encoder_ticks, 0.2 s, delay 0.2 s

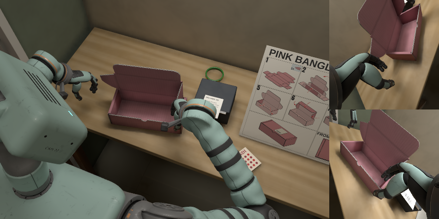R joints 37 41 -25 127 78 -98 64, 444 -107 878, -9 20 -98, 88 47 2, 39, tips 13 13 105, 18 65 105, 3 65 105. L joints 28 26 -4 133 89 -140 65, 430 195 882, -8 4 -100, -91 41 9, 36, tips 13 -15 105, 17 -64 106, 4 -64 105. Torso joints 201. Base. Camera -44 -327 1743, 49 26 -83, 40 -92 -5
2465,2520,1766,3498,2931,933,2781,39,13,13,105,18,65,105,3,65,105,2366,2348,2001,3556,3057,459,2789,36,13,-15,105,17,-64,106,4,-64,105,201,0,0,2048

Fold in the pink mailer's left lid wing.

2572,2424,1636,3388,2809,888,2754,39,13,14,105,18,65,105,3,65,105,2367,2349,2000,3557,3058,459,2790,36,13,-15,105,17,-63,105,4,-64,105,201,0,0,2048
